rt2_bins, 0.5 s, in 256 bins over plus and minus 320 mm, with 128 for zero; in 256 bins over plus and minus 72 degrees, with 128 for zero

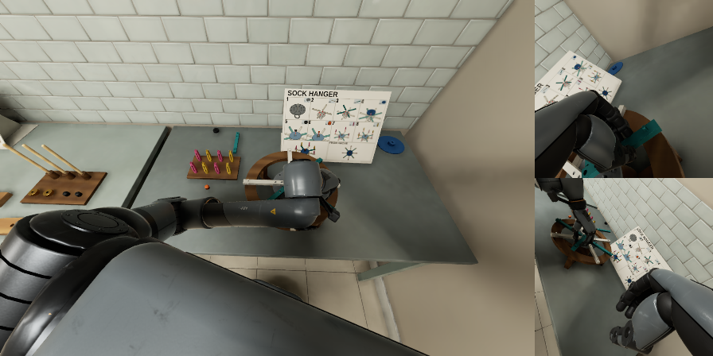R 422 -418 1157, 1 0 -100, 62 79 0, 23, tips 17 27 124, 25 66 125, 6 67 125, -13 40 67. L 431 -34 962, 4 -2 -100, -89 46 -4, 11, tips 17 -31 124, 25 -59 125, 6 -59 125, -13 -42 57. Base. Camera 118 24 1446, 55 20 -81, 35 -94 0

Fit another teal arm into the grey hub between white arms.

0 128 128 128 128 128 128 193 128 128 128 128 128 128 128 128 128 128 128 128 129 128 123 128 128 128 255 128 128 128 128 128 128 128 128 128 128 128 128 128 128 128
